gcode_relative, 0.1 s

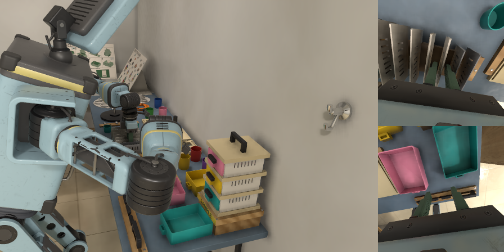R 345 -231 143, -1 0 -100, 0 -100 0, 48. L 352 270 53, -1 0 -100, 0 -100 0, 20. Base. Camera 97 -1061 738, 35 85 -40, 93 -36 6

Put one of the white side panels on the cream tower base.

T1 G91 G1 X0.0 Y0.0 Z0.0 A0.0 B0.0 C0.0 S48.7
T2 G91 G1 X0.0 Y-0.1 Z0.4 A0.2 B0.0 C0.0 S0.0
